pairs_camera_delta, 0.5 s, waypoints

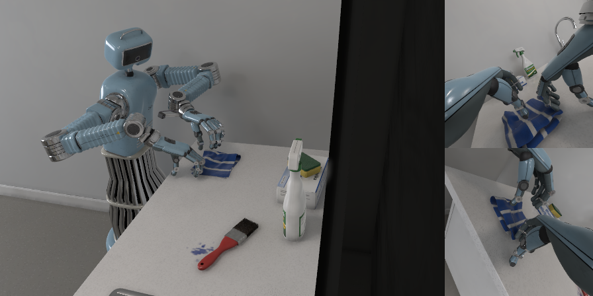R -136 84 1382, -3 92 38, 99 -2 12, 59, tips 16 52 128, 25 127 127, 6 128 127, -11 128 122, -28 131 106. L -58 -10 1410, 18 98 7, -64 6 77, 60, tips 16 -51 128, 25 -128 127, 7 -127 127, -11 -128 123, -27 -131 106. Camera 758, -8 -87 -49

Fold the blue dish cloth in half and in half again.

R: position x=+0 y=+1 z=+1 rotation rx=+0.0 ry=-0.2 rz=+0.2 thumb thumb_x=+0 thumb_y=-1 thumb_z=+0 index index_x=+0 index_y=+0 index_z=+0 middle middle_x=+0 middle_y=+0 middle_z=-1 ring ring_x=+0 ring_y=+0 ring_z=+0 little little_x=+0 little_y=+0 little_z=-1 | L: position x=-20 y=+30 z=+3 rotation rx=-12.5 ry=-3.6 rz=-2.5 grip=+1 thumb thumb_x=+0 thumb_y=+0 thumb_z=+0 index index_x=+0 index_y=+0 index_z=+0 middle middle_x=+0 middle_y=+0 middle_z=+0 ring ring_x=+0 ring_y=+0 ring_z=+0 little little_x=+0 little_y=+0 little_z=+0
